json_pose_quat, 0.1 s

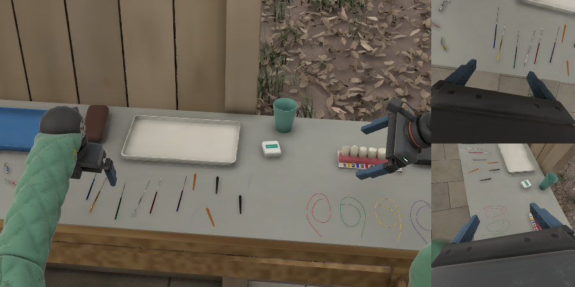R 518 -564 192, 75 12 -65, 43 -84 34, 110. L 981 -161 128, 20 -34 -92, -86 -51 0, 110. Camera 27 538 1069, 51 -62 -59, -77 -64 0
{"right": {"position": [0.518, -0.564, 0.192], "rotation": [0.062, 0.865, 0.277, 0.413], "gripper": 0.110}, "left": {"position": [0.981, -0.161, 0.128], "rotation": [0.100, 0.850, -0.486, 0.177], "gripper": 0.110}}

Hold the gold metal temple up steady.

{"right": {"position": [0.525, -0.558, 0.189], "rotation": [0.070, 0.880, 0.288, 0.371]}}
